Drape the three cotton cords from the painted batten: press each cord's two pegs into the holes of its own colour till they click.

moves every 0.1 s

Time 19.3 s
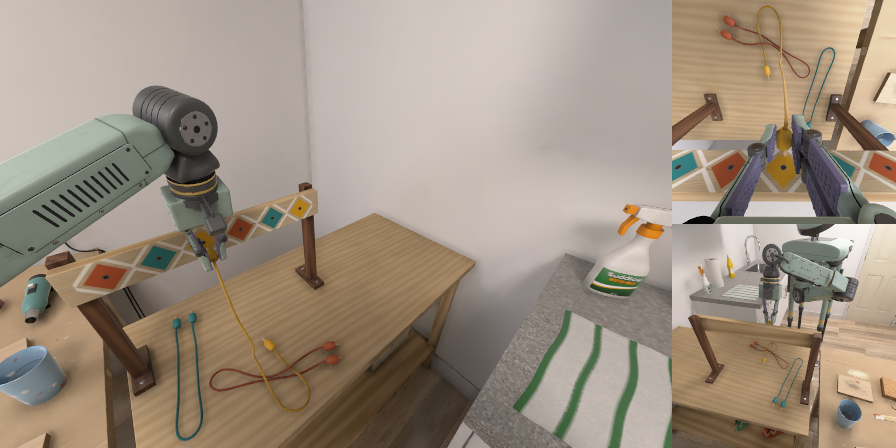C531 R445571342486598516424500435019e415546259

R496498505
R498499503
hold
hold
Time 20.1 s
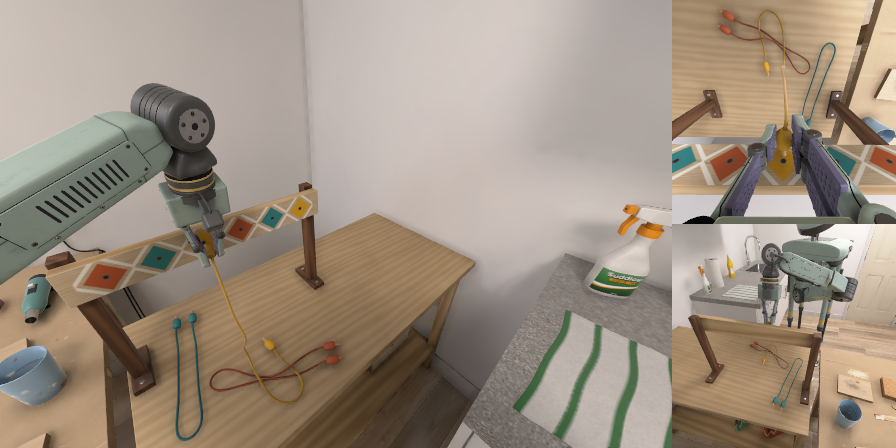C531 R443571344486598517424500435018e415546260

hold
hold
hold
hold
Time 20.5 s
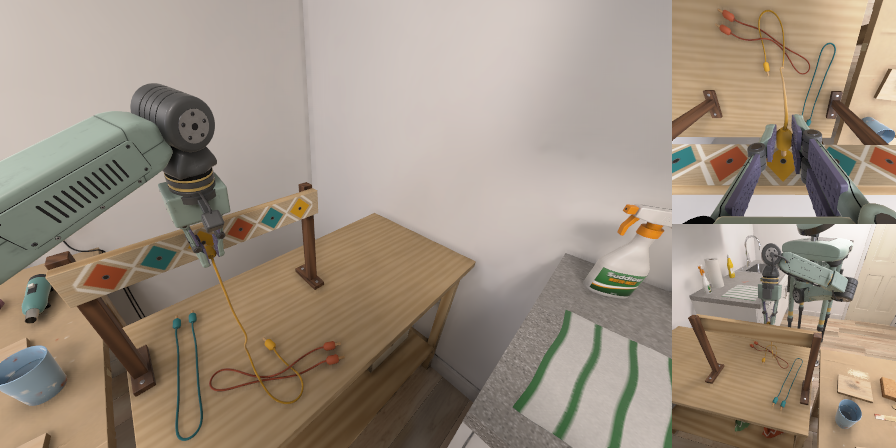C531 R443571344486598516424500435018e415546260

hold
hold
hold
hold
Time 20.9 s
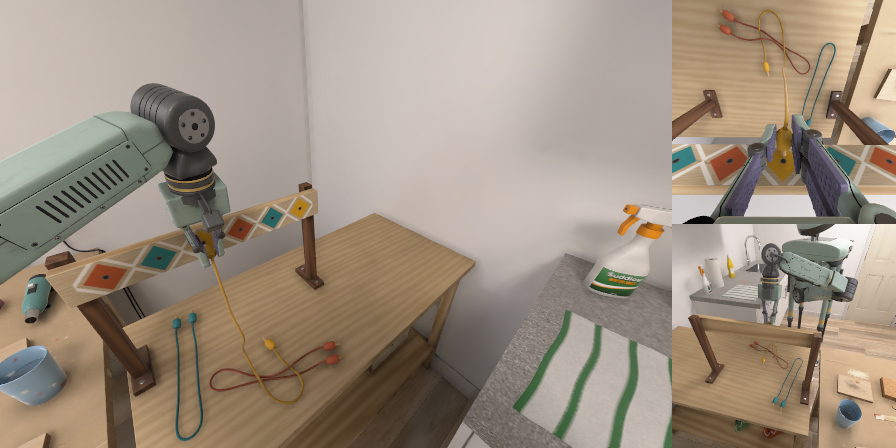C531 R443571344486598516424500435018e415546260

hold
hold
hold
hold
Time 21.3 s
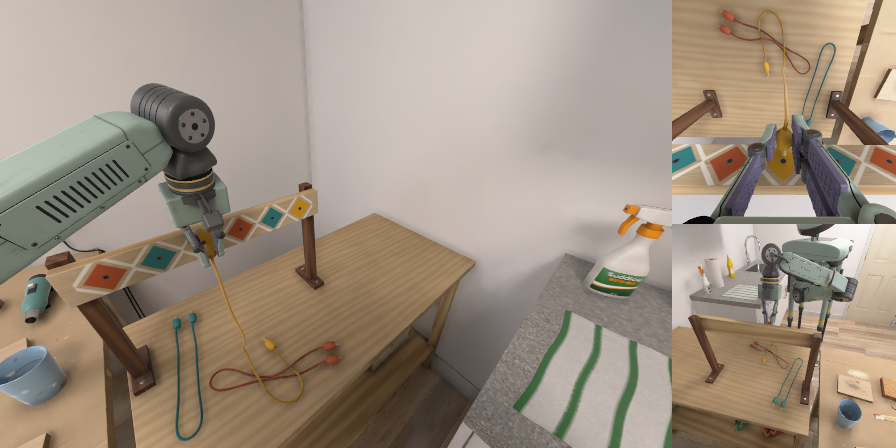C531 R443571344486598516424500435018e415546260

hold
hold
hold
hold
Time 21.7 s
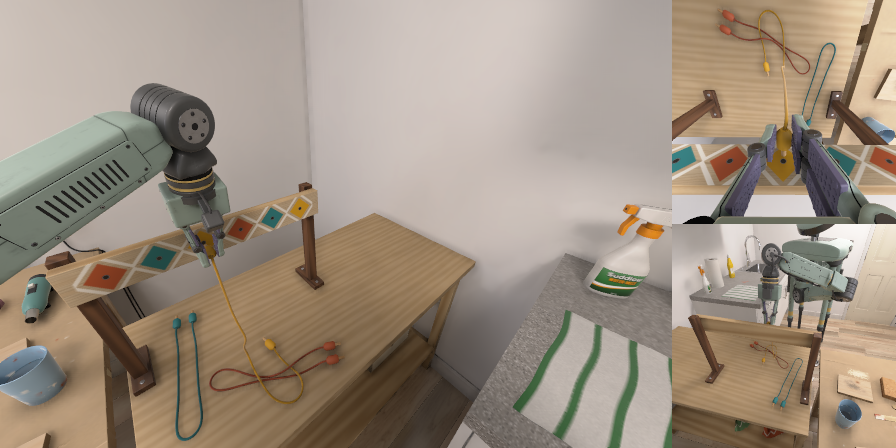C531 R443571344486598516424500435018e415546260

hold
R497501504
R494502508
R492502510
R492501510
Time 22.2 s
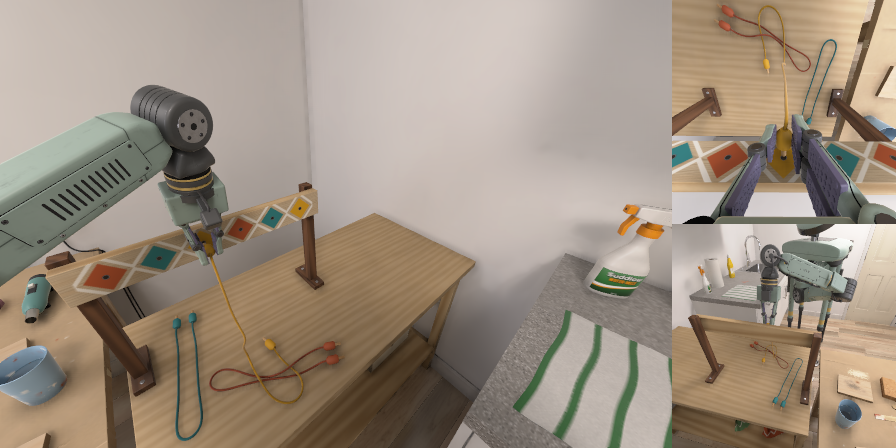C531 R441571347486598516424500435018e415546261

R493500509
R493500508
R495500507
R497500504501500500510
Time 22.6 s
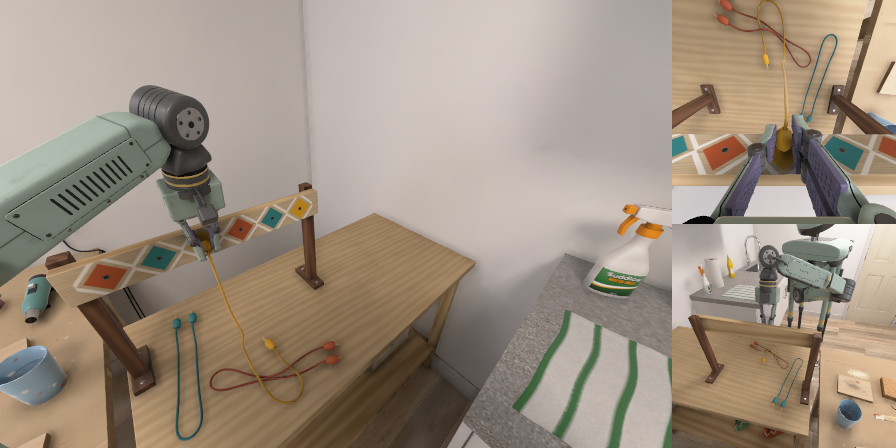C531 R439571350486598516424500435019e416546263

R498500503501500500509
hold
hold
R501499499
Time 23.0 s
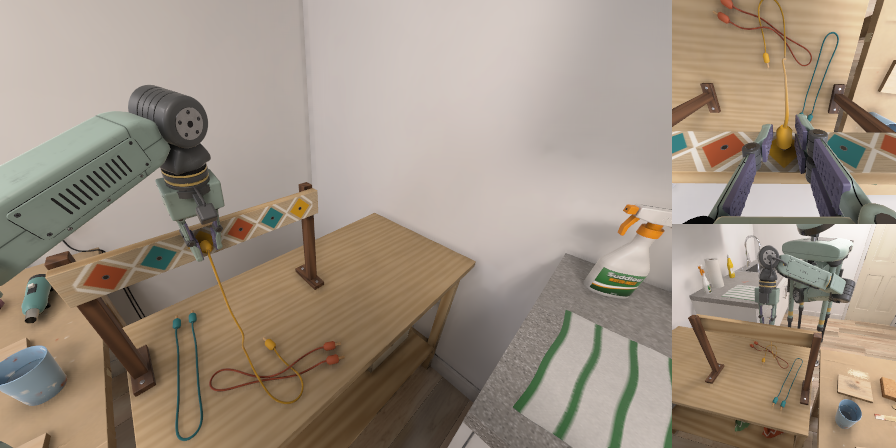C531 R438571350486598516424500435028e416547263

R504498494
R507496488499500499500
R506495483
R502495482
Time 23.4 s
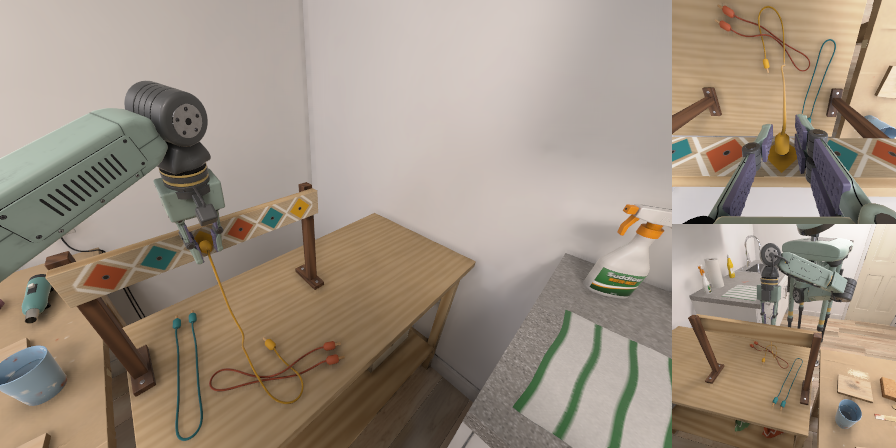C531 R440570346487598515424500435028e415546261

R497499487
R493501494
R491502503
R490503509
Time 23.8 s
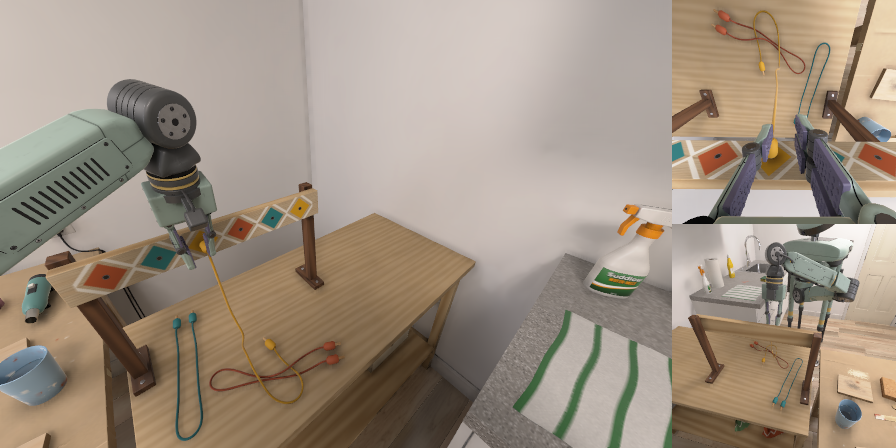C531 R439570343487598516424500435028e414547258

R489503512
R488503513
R490504511
hold
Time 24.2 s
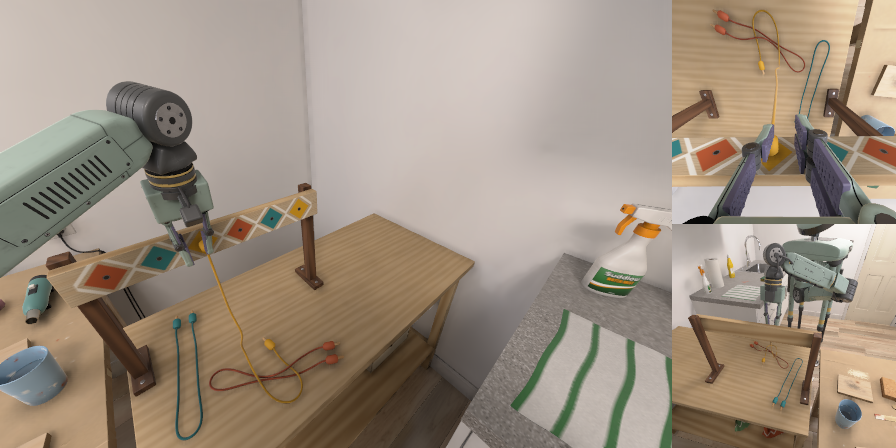C531 R436570346489598514423500437027e414548261

hold
hold
hold
hold
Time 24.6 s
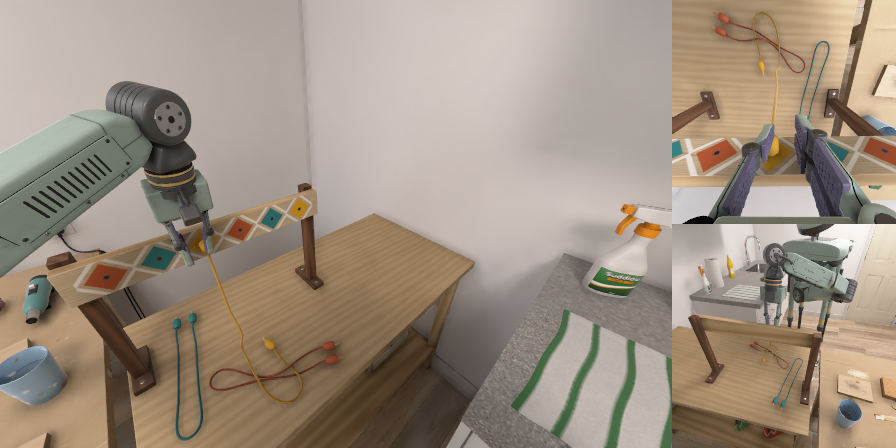C531 R436570346490599513422500437027e414548261

hold
hold
hold
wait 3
R499502498
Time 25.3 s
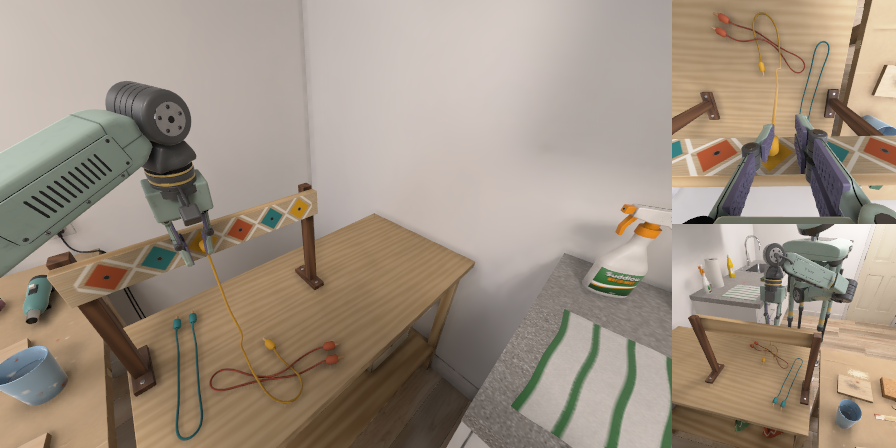C531 R436570346490599513422500437027e414548261

R509502487502498503497
R524506478500505502497
R537512476498513501500
R539526487495523501500e498507504
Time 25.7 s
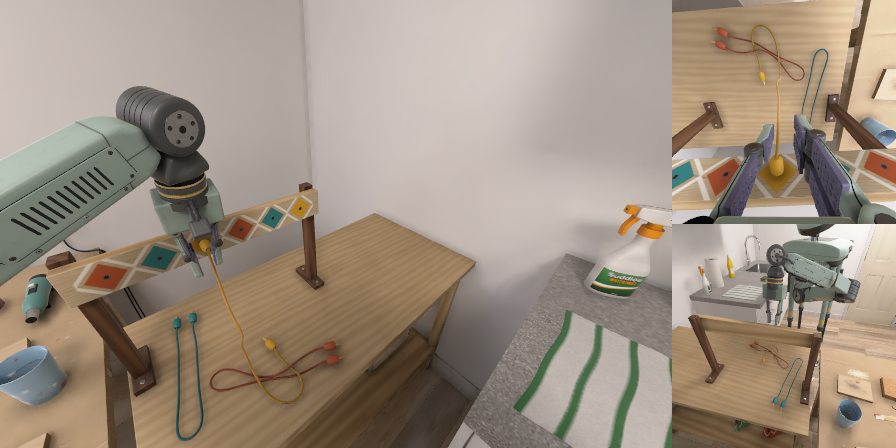C531 R445572338489598514418499443025e413548256

R539540499491532502500e501503513
R540546504490537503500e502507524
R541546503491538503500e502515531
R540547503492538504500
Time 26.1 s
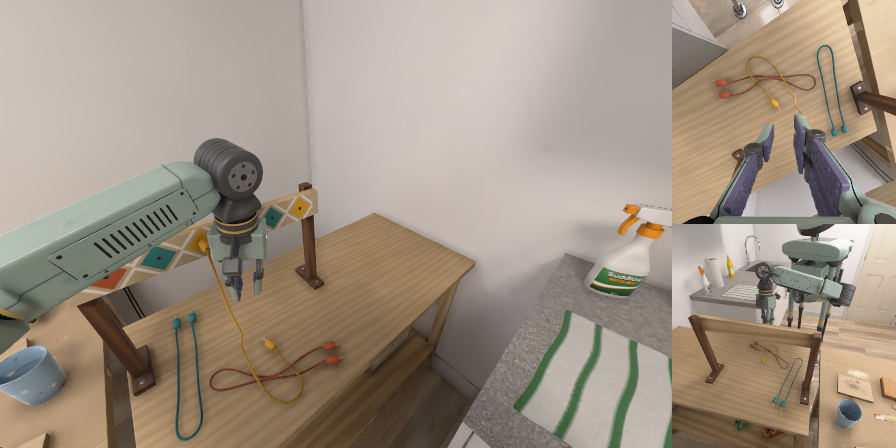C531 R460587338490599508402491483025e414552265

R540547504493537506500
R539545504494536507500
R540545504494537507500
R539545504496536508500
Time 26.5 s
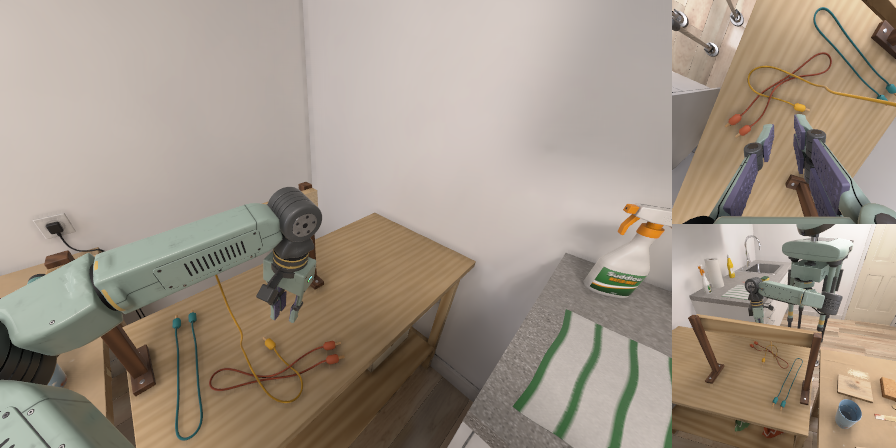C531 R479609340483598504412483544025e418559282

R537544504498535508500
R535541504499533508500
R531535504500528507500
R526529503500523506500
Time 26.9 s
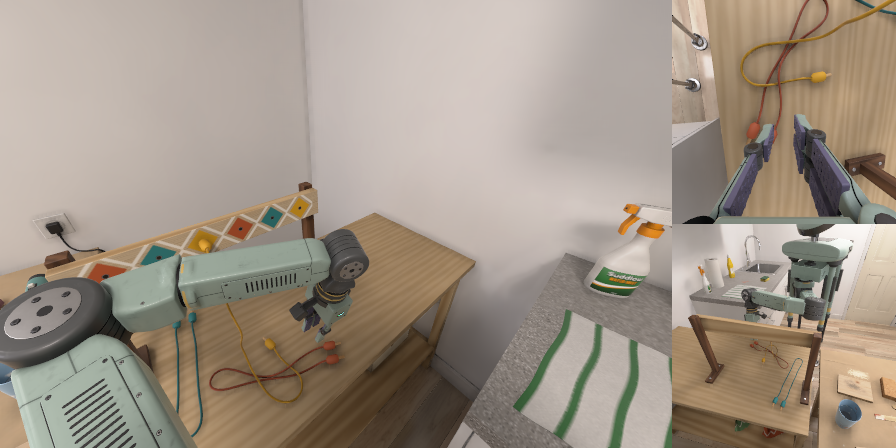C531 R493627341475596512444475579025e426563297

R520523502501518504500
R513515501501512502500
R508509501500507501500
R504504501500504500500
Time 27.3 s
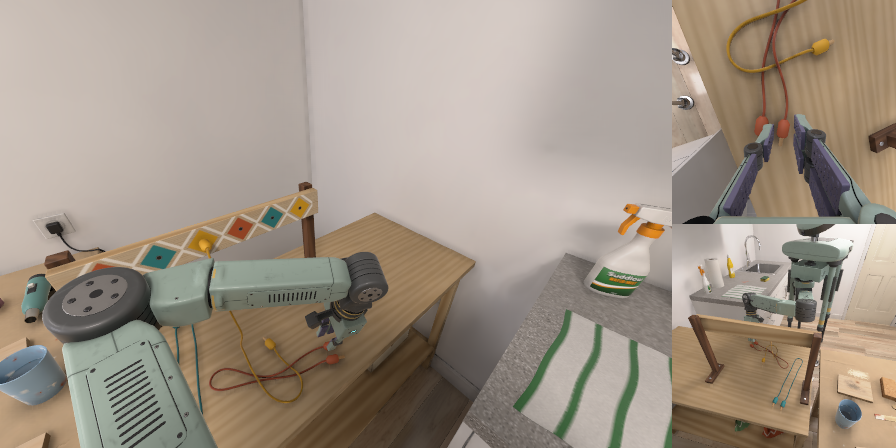C531 R500634342473595518462473588025e431565303

R502502501
R500501500
hold
hold
hold
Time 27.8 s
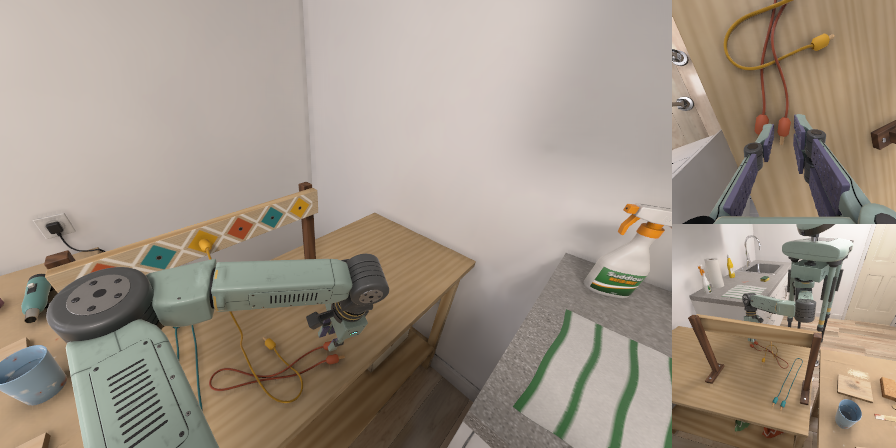C531 R500635342474595518463473589025e431566303

R498509502500501501500
R496519504500502501500
R495523505500502500500
R495520504
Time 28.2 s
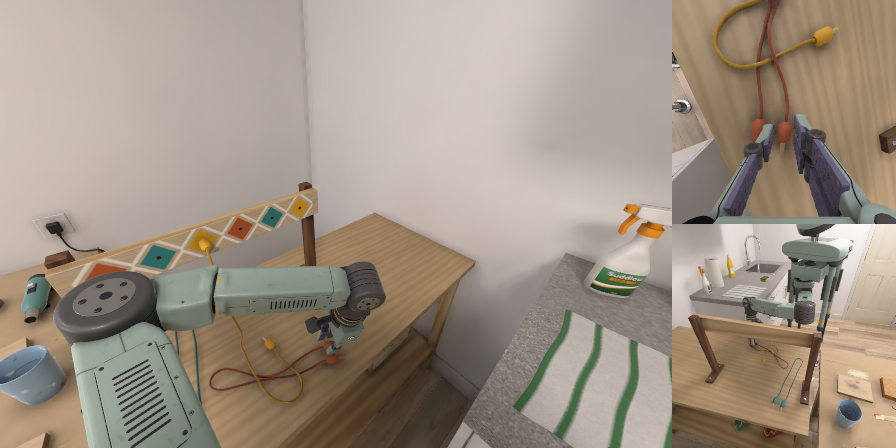C531 R499640343473594519465472590025e431568304

R496514503500501500500
R498508501
R499504501
R500502500
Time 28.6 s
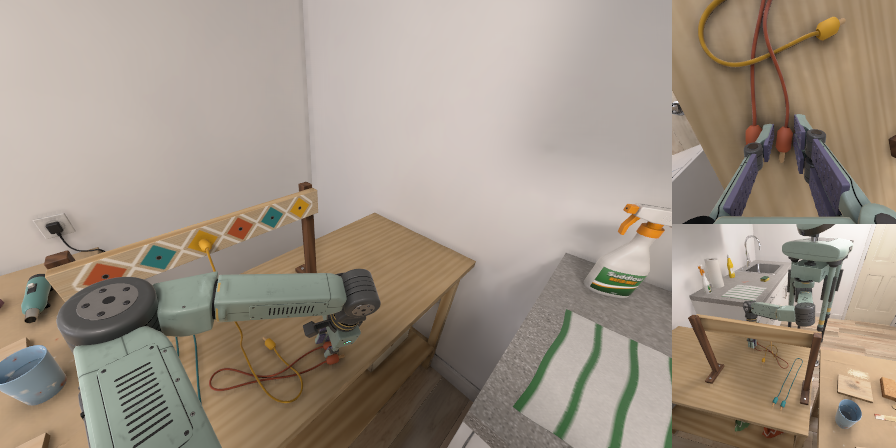C531 R498645344473595519466473590025e430570303

R500501500
hold
R500501500500501500475
hold
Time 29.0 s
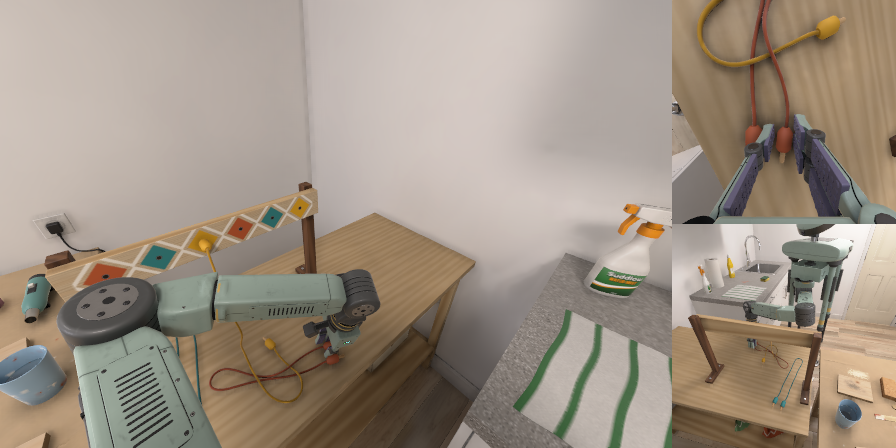C531 R498645344474595519467473590024e430570303

hold
hold
hold
hold
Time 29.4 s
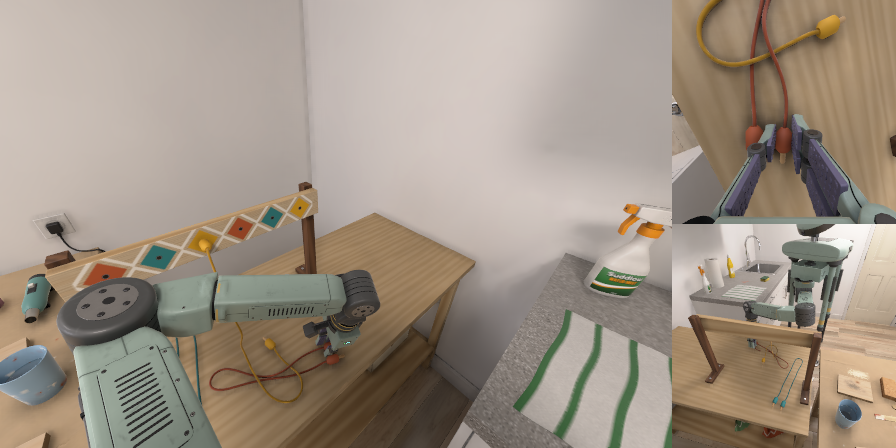C531 R498645344474595519467473590019e430570303

hold
hold
R500483500500499500500e497494497
R498464500500497500500e497485494
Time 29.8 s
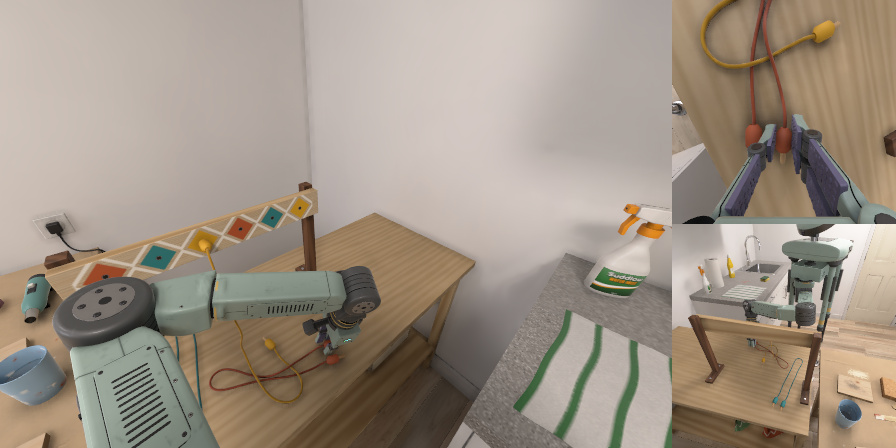C531 R498641344474595519466472590019e430570303

R493451500499488499500
R487447501497478498500
R479445502495465497500
R473446503494454496500
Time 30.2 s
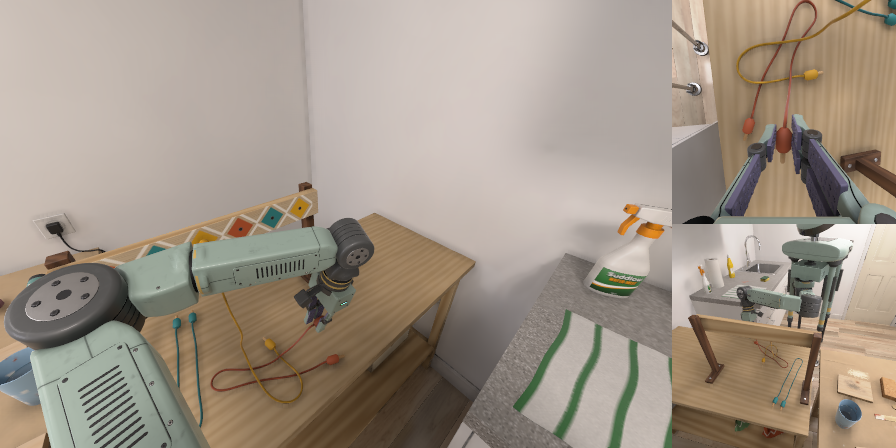C531 R493622345472596508441476577019e429560299

R470445503495448495500
R470446503496448494500
R471447503497449493500
R471446504498447492500
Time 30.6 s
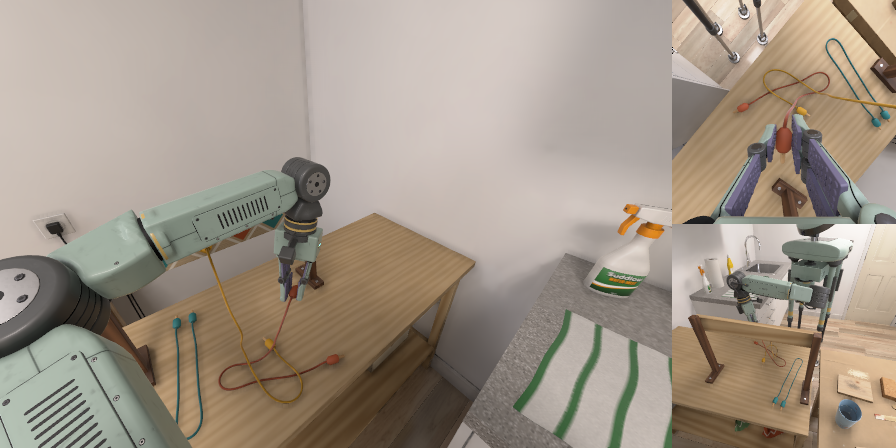C531 R479596346488598483401489508019e427551291

R471448504500449493500
R471450505501451494500
R470455511502458494500e499479479
R470463517502468496500
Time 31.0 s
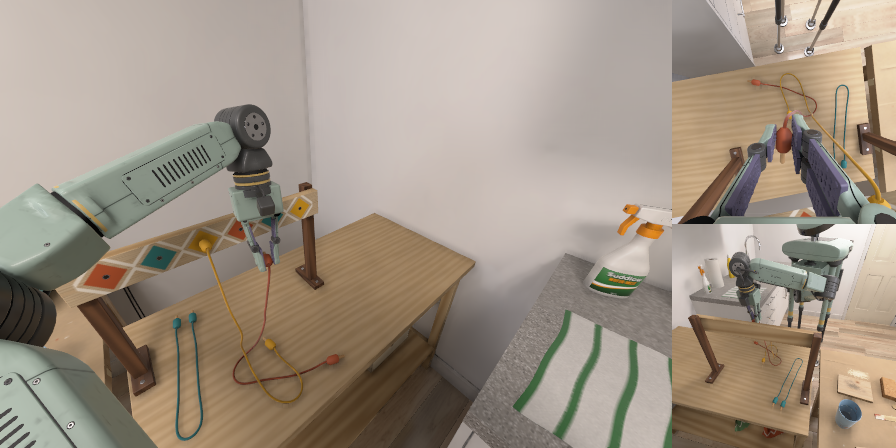C531 R467576350509598484416499446019e425543282

R472474522502480498500
R477486523501491499500
R485495517
R491498511
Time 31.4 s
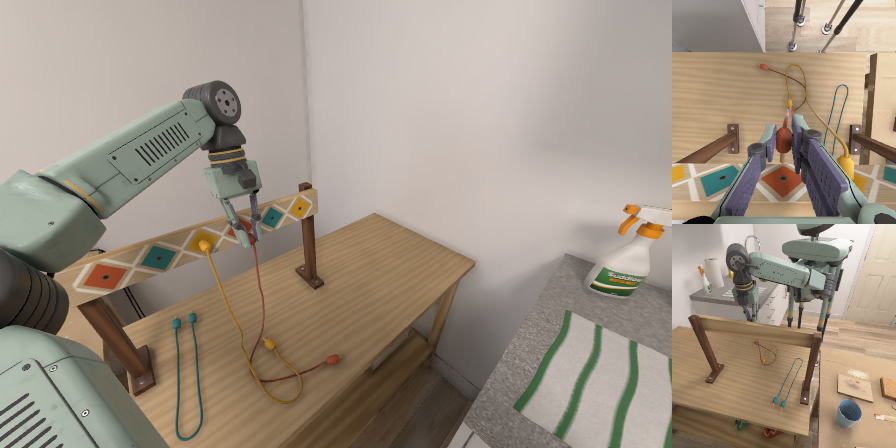C531 R458570357513598486424501435019e427540284

R495499505500500501500
R498500503
hold
R500500501
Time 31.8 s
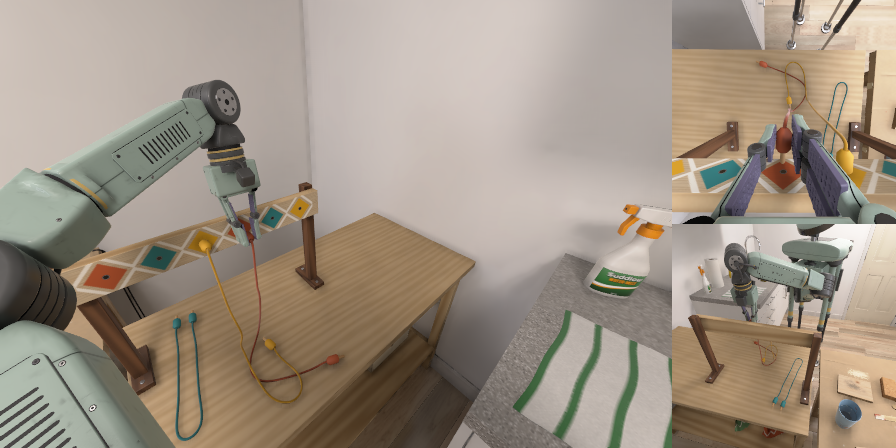C531 R457570359512598486424500435019e428540285

hold
hold
hold
hold
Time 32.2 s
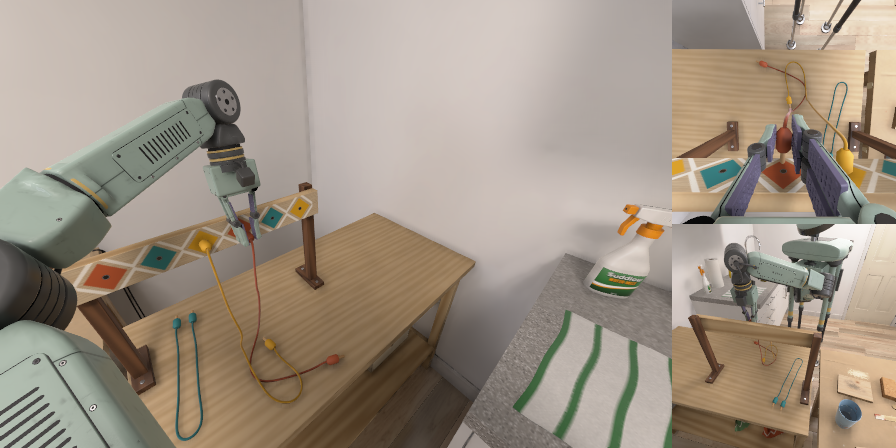C531 R457570359512598486424500435019e428540285

hold
R497501503
R494502507
R493502509
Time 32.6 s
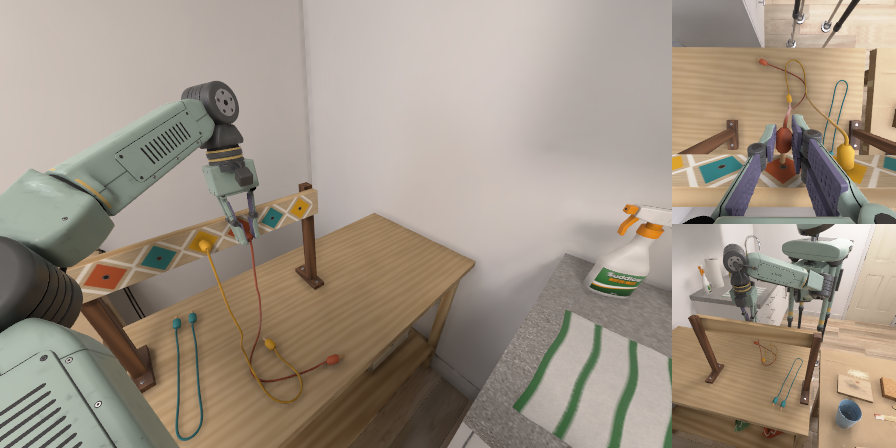C531 R456571361512598486424500435019e429541286

R493500509
R493499509
R493500509
R495500507
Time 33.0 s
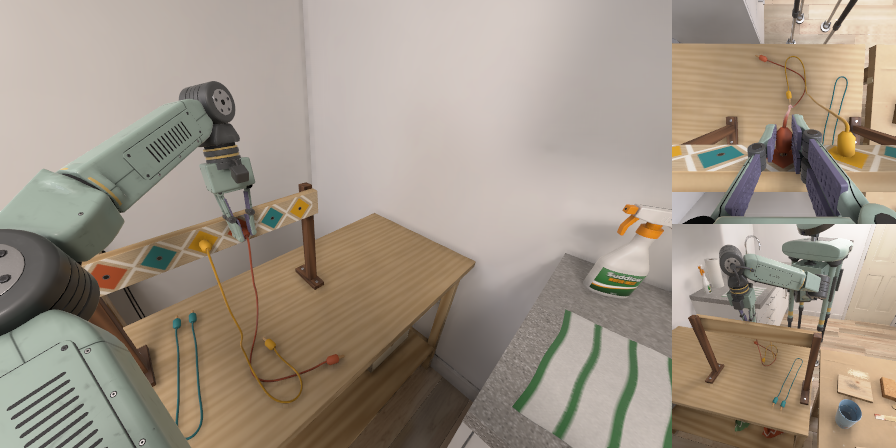C531 R453571363512598485424500435018e430542289

R497500504501500501510
R497500504502500501509
R497500503
hold
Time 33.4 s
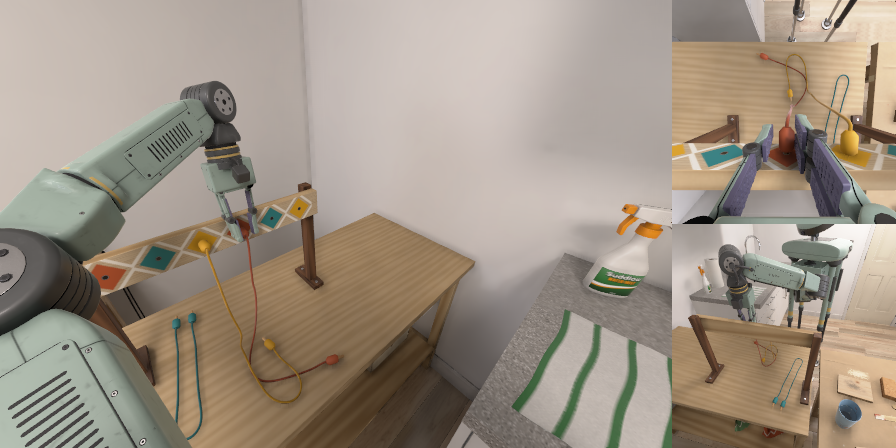C531 R453571364512598486424500435027e430542289

R496500500501500501500
R501499494509500507500
R505496487516500513500
R507494481513500511500
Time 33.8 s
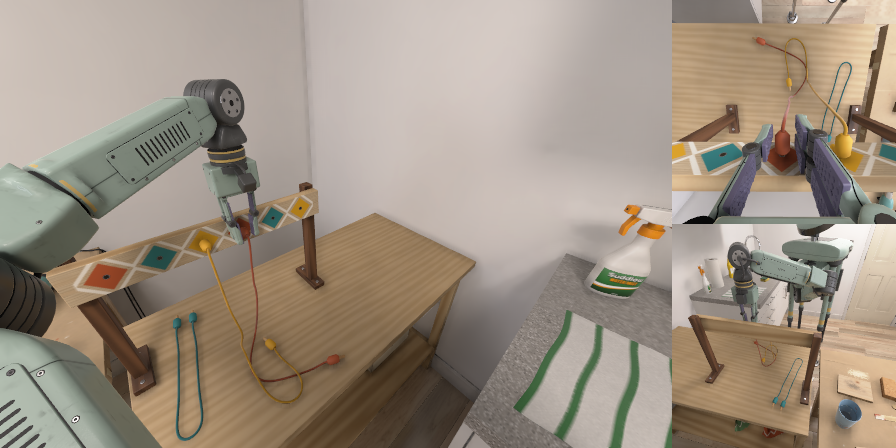C531 R455570361499600501424500435028e428538282

R504494481e494490475
R497499487e496496485
R492501495
R491502503
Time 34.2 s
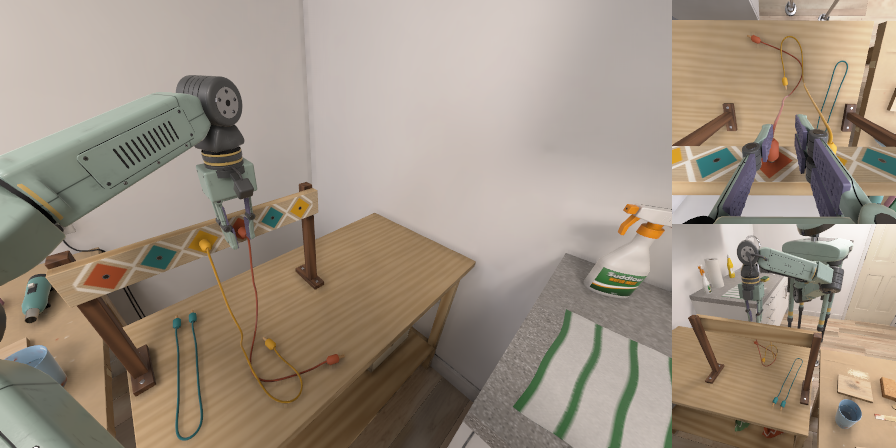C531 R453569356498600503424500435028e425536274

R490503509
R489504511
R487503513
R489504511
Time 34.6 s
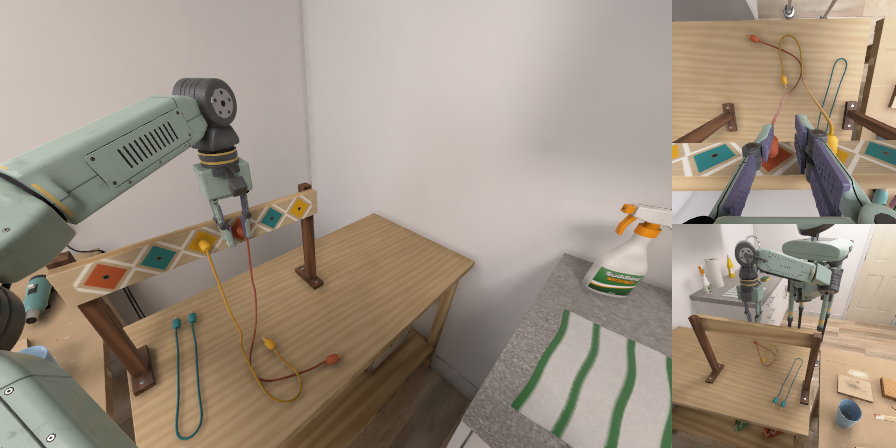C531 R451569359499600501422500437027e425537278

hold
hold
hold
hold
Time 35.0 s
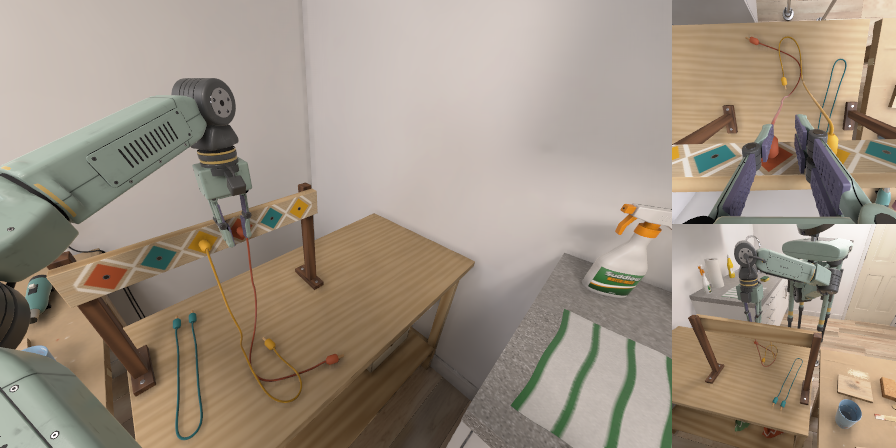C531 R451569359500600500422500438027e425538278

hold
hold
hold
hold
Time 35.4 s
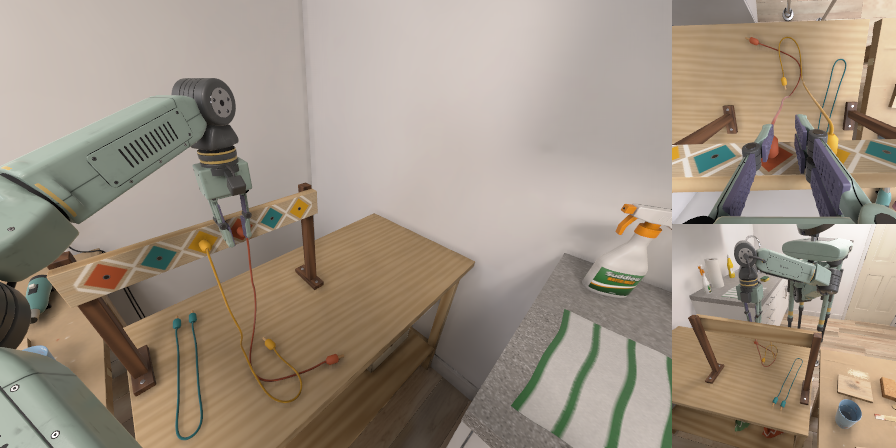C531 R451569359500600500422500438027e425538278

hold
hold
hold
hold
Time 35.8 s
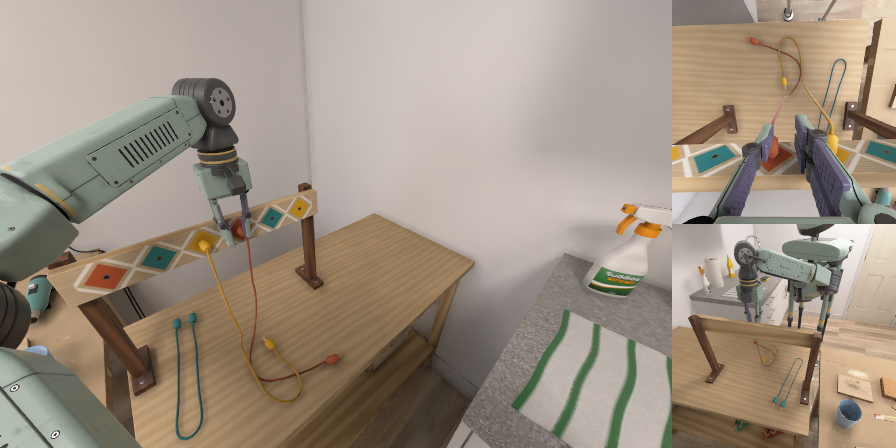C531 R451569359500600500422500438027e425538278

R499503498
R510503486
R521510474502497502500e490503481
R526518468501497501500e485514485
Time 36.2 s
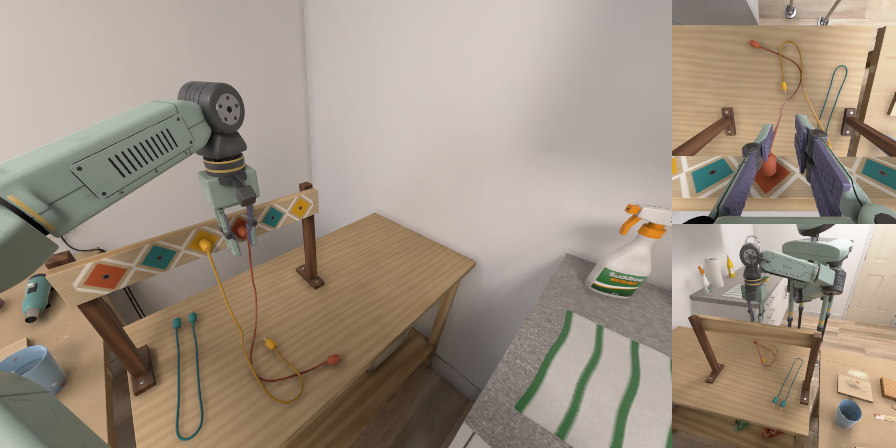C531 R457572351498600502424500435028e423538273

R519537477500496500500
R512555487500495500500
R509564491499495500500
R507564492500495499500
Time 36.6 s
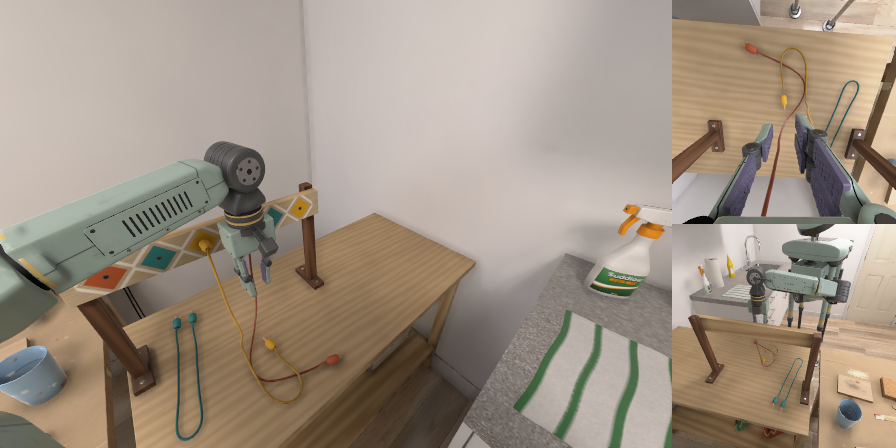C531 R462594345497600502429499430028e417547269

R505564495500495499500
R503563497500495500500
R502559499500496500500
R501553500500496500500
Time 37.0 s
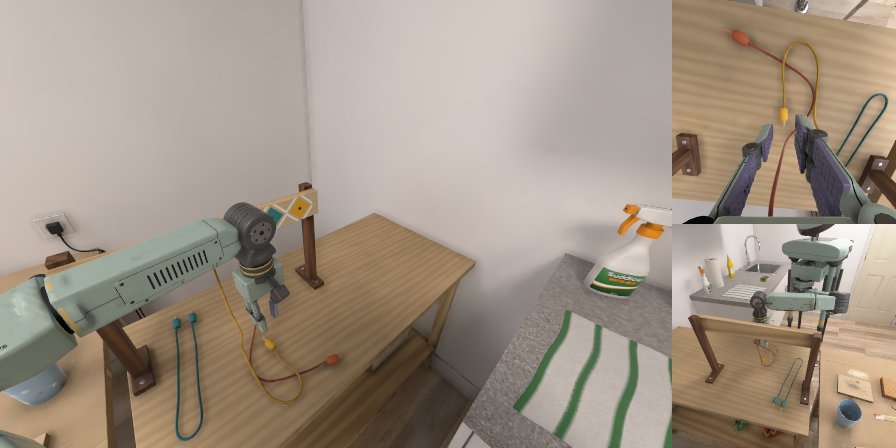C531 R463620344498600502433500425028e413558269

R499543501500497500500
R499533501500497500500
R500522500
R500513500
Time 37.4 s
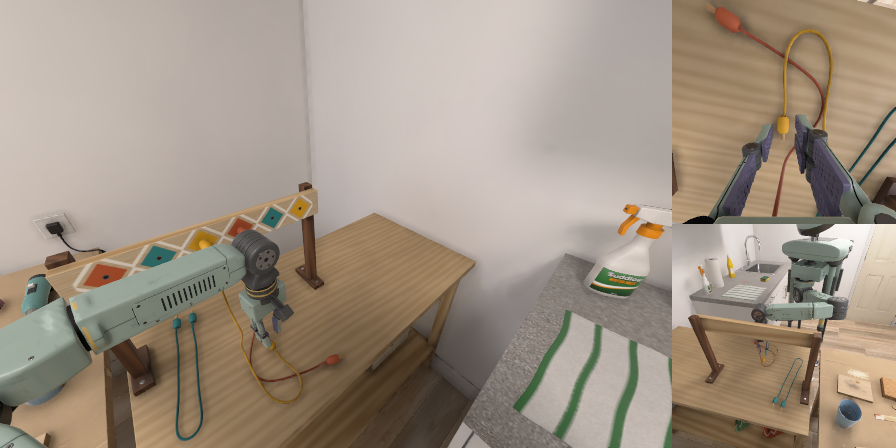C531 R463633345497600501436499423028e412564271

R500506501
R500503500
hold
hold
hold
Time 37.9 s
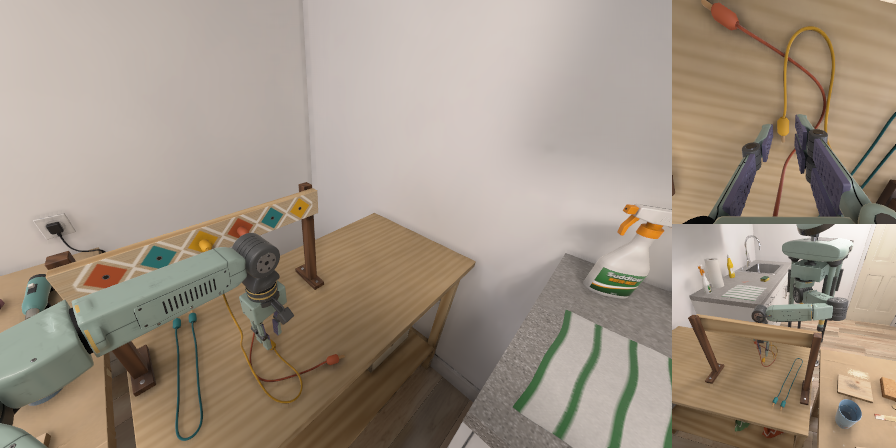C531 R463634345497600502436500423028e412565271

R500510501
R500520501
R500524501
R500521500
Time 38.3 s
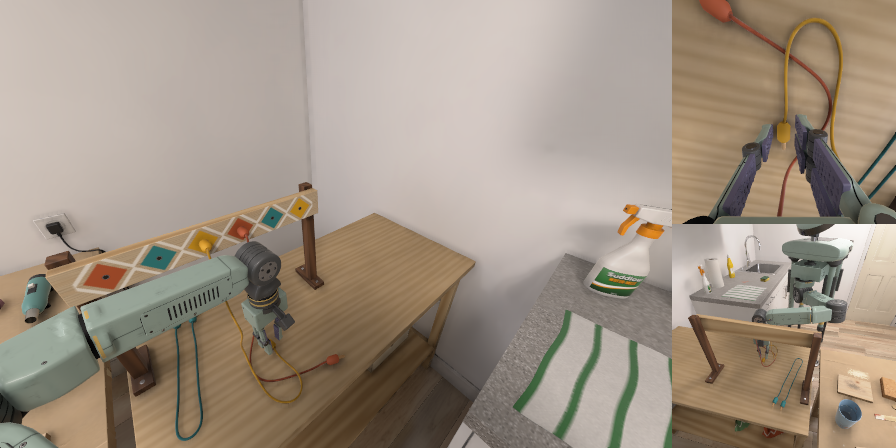C531 R463641345497600501436500423028e412569272

R500515500
R500510500
hold
R500502500
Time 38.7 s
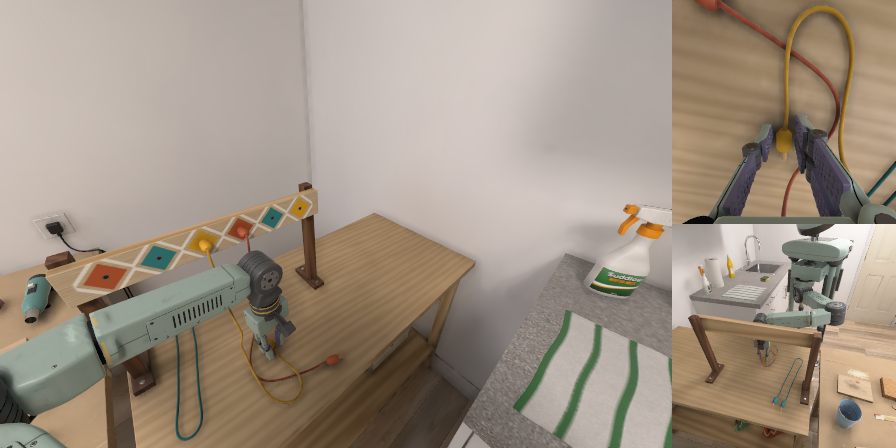C531 R463645345497600502436500423028e411571272

R500501500500500500472
hold
hold
hold
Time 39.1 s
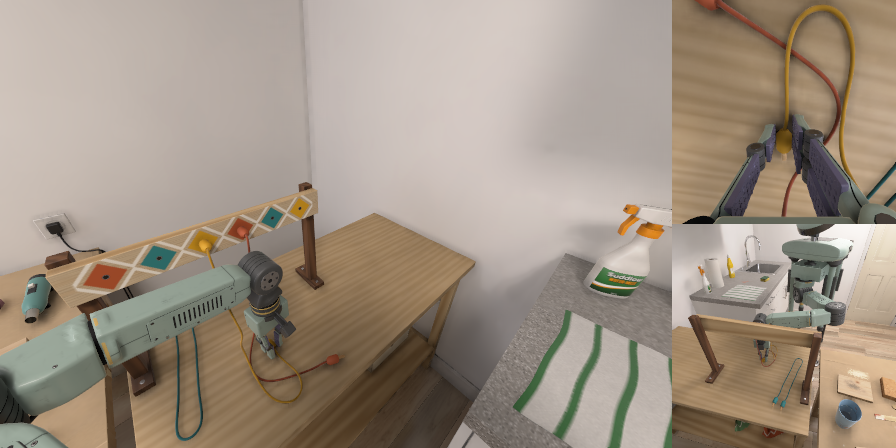C531 R463646345497600502436500423019e411571272

hold
hold
hold
hold
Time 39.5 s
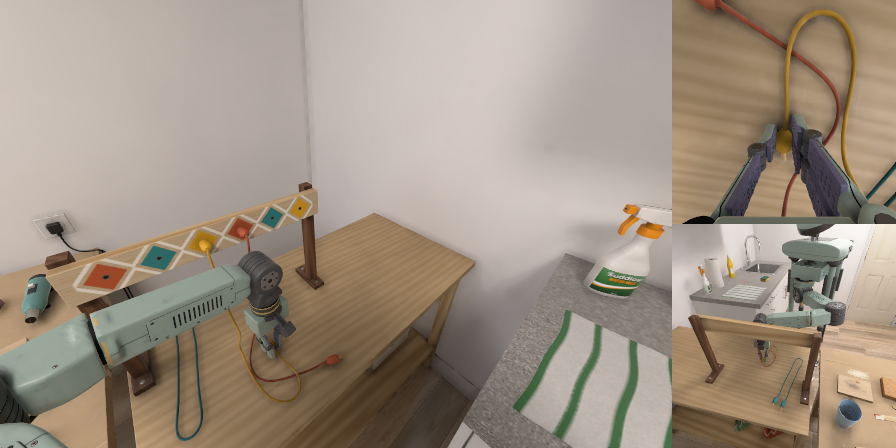C531 R463646345497600502436500423018e411571272

hold
R500483500
R501465501
R507451505
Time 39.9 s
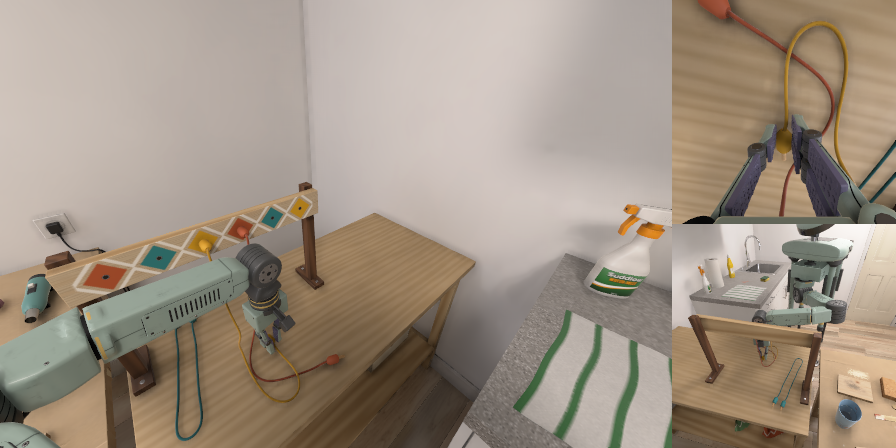C531 R463638345497600502436500423018e412567272

R513448511500502500500
R522446518500504500500
R528446523500504500500
R532448525500504500500
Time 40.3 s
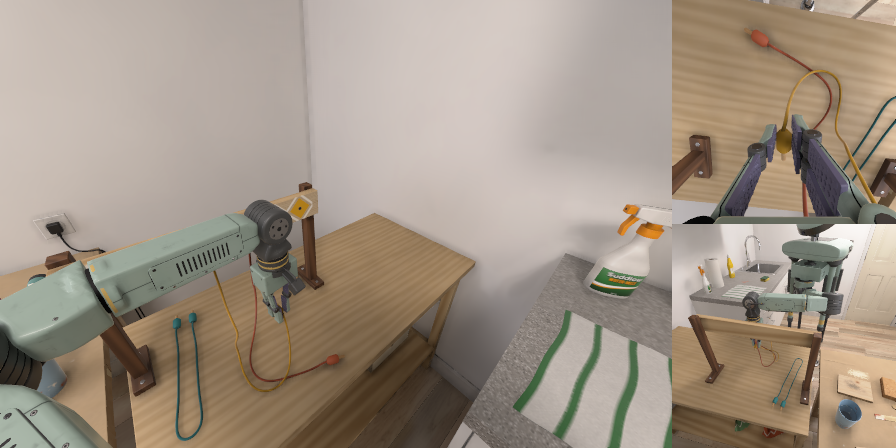C531 R472616352497600502433500426018e417557279

R532449525500504500500
R532447526500505500500
R532447527500505500500
R531449526500505500500
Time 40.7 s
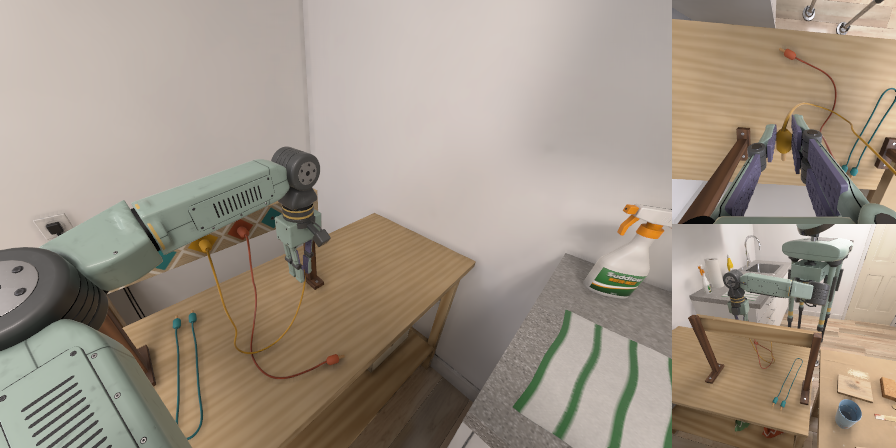C531 R485594363498600502428500430018e429547293

R529450527501504500500
R520455529501504500500
R509461532
R495474530500502500500
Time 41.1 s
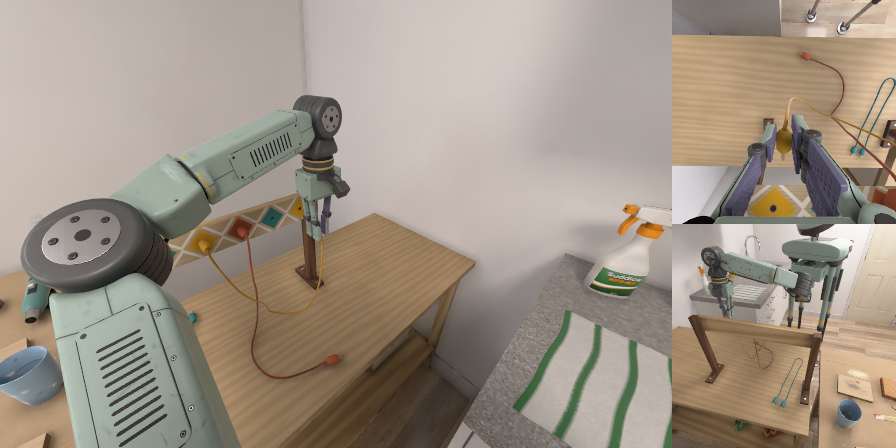C531 R494575375498600502424500435018e444540303

R487486526
R486494518
R490497512
R495499506
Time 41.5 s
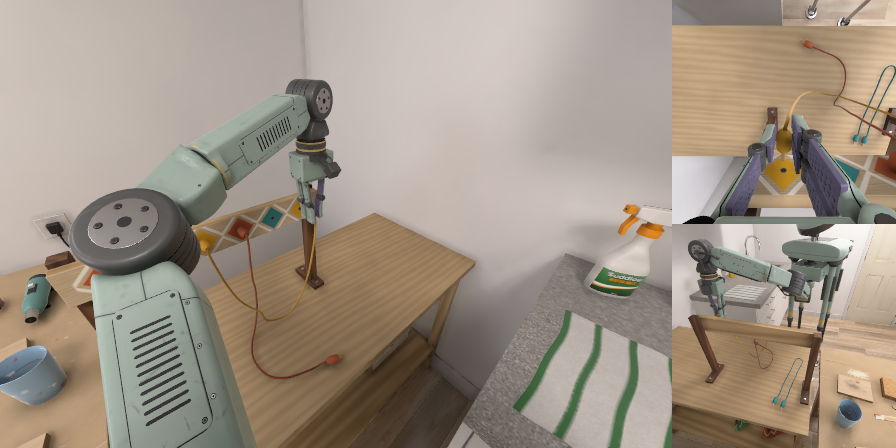C531 R489570383498600502424500435018e449540307

R497500503
hold
hold
hold
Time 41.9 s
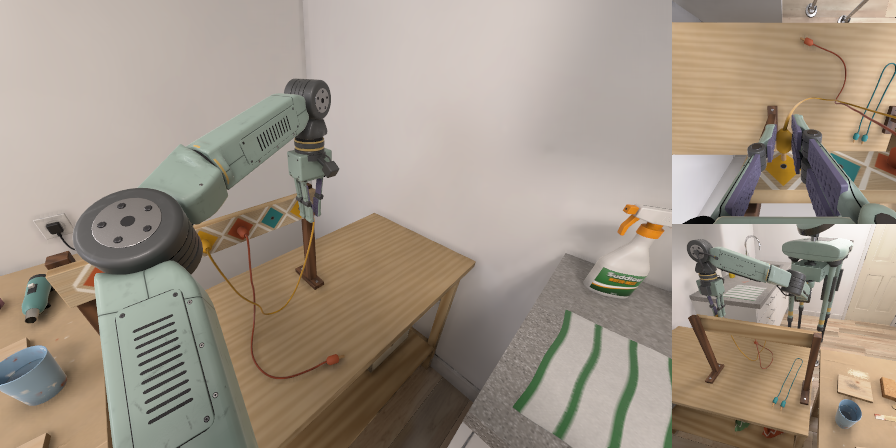C531 R488570384498600502424500435018e450540307

hold
hold
hold
hold
